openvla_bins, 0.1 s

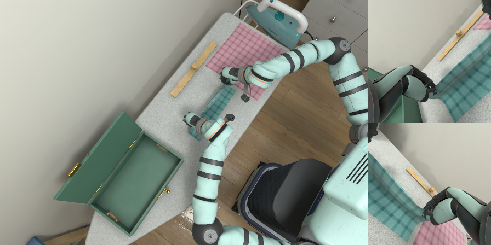R 162 -153 1027, 1 25 97, -79 -59 16, 0, tips 13 34 103, 17 45 104, 4 46 104. L 34 6 988, 1 25 97, 79 59 -16, 0, tips 13 -35 103, 17 -46 105, 3 -44 103. Base. Camera 1921, -1 -25 -97

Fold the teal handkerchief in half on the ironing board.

121 125 138 128 128 128 0 128 128 128 128 128 128 128 128 128 121 125 138 128 128 128 0 128 128 128 128 128 128 128 128 128 128 128 128
